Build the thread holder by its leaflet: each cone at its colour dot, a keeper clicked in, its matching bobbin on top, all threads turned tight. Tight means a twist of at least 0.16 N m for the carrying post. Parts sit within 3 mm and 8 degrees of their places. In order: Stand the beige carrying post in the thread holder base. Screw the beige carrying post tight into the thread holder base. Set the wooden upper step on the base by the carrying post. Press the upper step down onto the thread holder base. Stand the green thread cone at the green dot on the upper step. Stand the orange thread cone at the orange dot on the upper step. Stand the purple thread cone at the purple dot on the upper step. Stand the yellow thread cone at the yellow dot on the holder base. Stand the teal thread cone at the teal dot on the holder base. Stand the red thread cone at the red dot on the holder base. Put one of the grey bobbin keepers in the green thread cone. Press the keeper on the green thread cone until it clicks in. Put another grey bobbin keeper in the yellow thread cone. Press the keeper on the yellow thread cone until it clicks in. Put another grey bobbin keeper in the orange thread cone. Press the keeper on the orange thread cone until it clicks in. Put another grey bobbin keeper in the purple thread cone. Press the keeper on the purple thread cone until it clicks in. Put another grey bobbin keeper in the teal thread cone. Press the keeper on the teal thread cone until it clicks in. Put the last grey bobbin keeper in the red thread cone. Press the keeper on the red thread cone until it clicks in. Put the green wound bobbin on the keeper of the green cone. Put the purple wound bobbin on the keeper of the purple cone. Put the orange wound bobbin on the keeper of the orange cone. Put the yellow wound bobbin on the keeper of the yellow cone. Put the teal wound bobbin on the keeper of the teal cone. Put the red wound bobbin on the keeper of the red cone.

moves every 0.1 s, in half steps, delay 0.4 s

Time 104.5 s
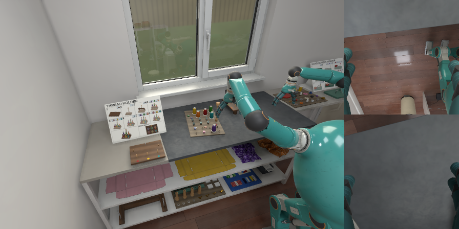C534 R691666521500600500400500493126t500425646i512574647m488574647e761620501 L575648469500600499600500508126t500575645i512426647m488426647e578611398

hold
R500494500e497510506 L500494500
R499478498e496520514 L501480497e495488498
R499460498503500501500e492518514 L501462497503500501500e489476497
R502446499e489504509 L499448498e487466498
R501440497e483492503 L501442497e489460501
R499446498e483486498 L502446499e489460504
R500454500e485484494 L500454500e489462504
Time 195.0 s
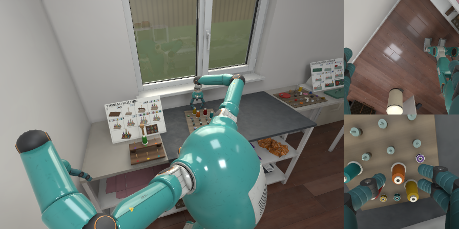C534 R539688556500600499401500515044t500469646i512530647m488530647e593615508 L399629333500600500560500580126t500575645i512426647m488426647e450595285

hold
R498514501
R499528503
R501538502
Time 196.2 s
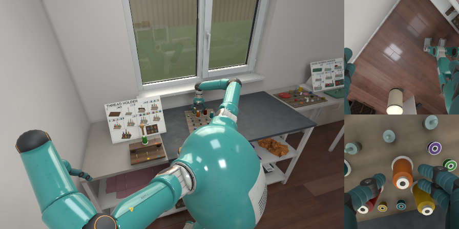C534 R541704562500600500402500518044t500469646i512530647m488530647e591622511 L399629333500600500560500580126t500575645i512426647m488426647e450595285

Rt500506500i500495500m500494500
Rt500506500i500495500m500494500
Rt500506500i500495500m500494500
Rt500506500i500495500m500494500
Rt500506500i500495500m500494500
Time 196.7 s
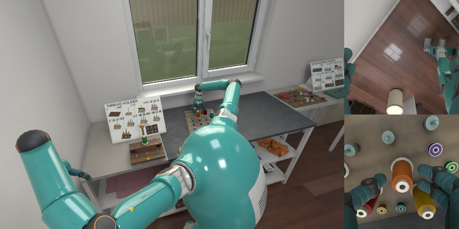C534 R541704561500600500402500518040t500472646i512528647m488528647e591622511 L399629333500600500560500580126t500575645i512426647m488426647e450595285

Rt500506500i500495500m500494500
Rt500500499i500495500m500499499
Ri500495500
R500500500498500501500t500504499i500499500m500496499
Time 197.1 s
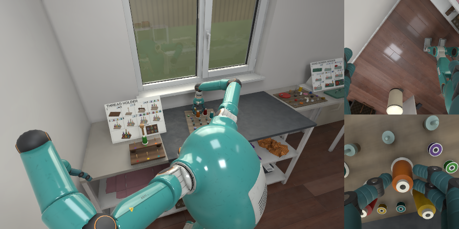C534 R541704561500600500402500518027t500478646i512523647m488522647e591622511 L399629333500600500560500580126t500575645i512426647m488426647e450595285

Rt500511497i500497498m500492498
Rt500516495i500493497m500489497
R500498500i500492497m500488496
R497478499500498500500i500491497
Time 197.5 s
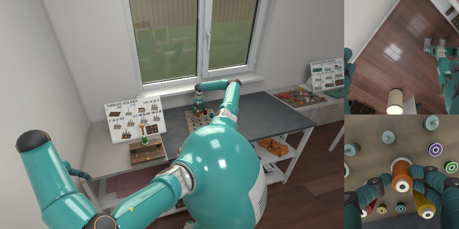C534 R541704561500600500402500518024t500478646i512518647m488521647e591622511 L399629333500600500560500580126t500575645i512426647m488426647e450595285

R492456493500496500500m500487496
R470436471500488500500
R448428447500480500500t500514495
R429434430501474502500i500491497
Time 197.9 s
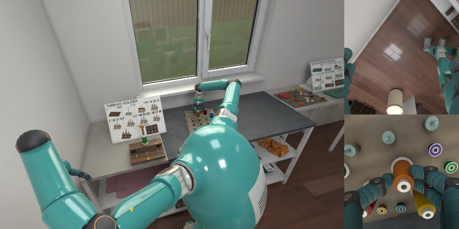C534 R541704561500600499402500518021t500481646i512518646m488520647e591622511 L399629333500600500560500580126t500575645i512426647m488426647e450595285

R419448419500468500500t500515494i500490496m500486495
R413458413500464500500t500517493i500489496m500484495e477506513
R410466413498460501500i500488496e467512518
R410470413498456501500e454518523
